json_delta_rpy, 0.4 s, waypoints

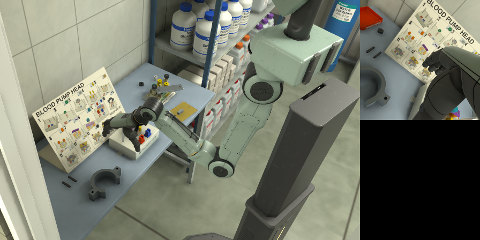R 485 244 188, 1 -1 -100, 94 33 1, 115, tips 19 -23 142, 27 135 143, 5 136 144, -16 136 140. Base. Camera -351 810 1257, 50 -54 -68, -66 -74 10

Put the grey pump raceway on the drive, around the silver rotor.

{"arm": {"position": {"x": -16.4, "y": 51.5, "z": -31.0}, "rotation": {"roll": 0.2, "pitch": 0.3, "yaw": 24.5}, "thumb": {"thumb_x": 0.1, "thumb_y": 0.1, "thumb_z": -0.1}, "index": {"index_x": -0.1, "index_y": -0.1, "index_z": 0.0}, "middle": {"middle_x": 0.0, "middle_y": 0.2, "middle_z": -0.7}, "ring": {"ring_x": 0.0, "ring_y": 0.0, "ring_z": 0.1}}}
